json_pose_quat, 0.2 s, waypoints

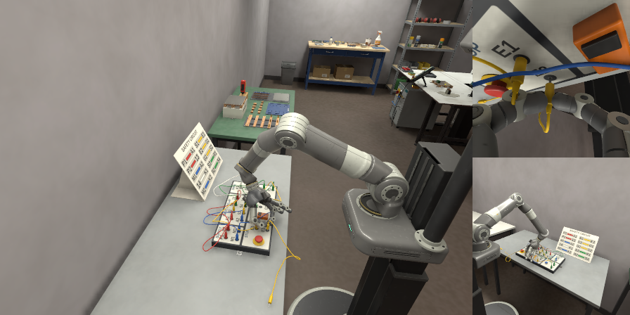R 453 -80 920, -45 45 -78, -69 -72 -2, 4, tips 0 -17 158, 30 126 155, 0 11 161, -30 126 155. Base. Camera 492 886 1844, 10 -85 -51, -99 -13 2
{"arm": {"position": [0.453, -0.080, 0.920], "rotation": [0.132, -0.876, 0.347, 0.307], "gripper": 0.004, "thumb": [0.000, -0.017, 0.158], "index": [0.030, 0.126, 0.155], "middle": [0.000, 0.011, 0.161], "ring": [-0.030, 0.126, 0.155]}, "base": [0.000, 0.000, 0.000]}

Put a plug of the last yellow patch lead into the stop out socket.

{"arm": {"position": [0.453, -0.081, 0.917], "rotation": [0.132, -0.876, 0.348, 0.308], "gripper": 0.001, "thumb": [0.000, -0.005, 0.151], "index": [0.030, 0.127, 0.156], "middle": [0.000, -0.009, 0.148]}}
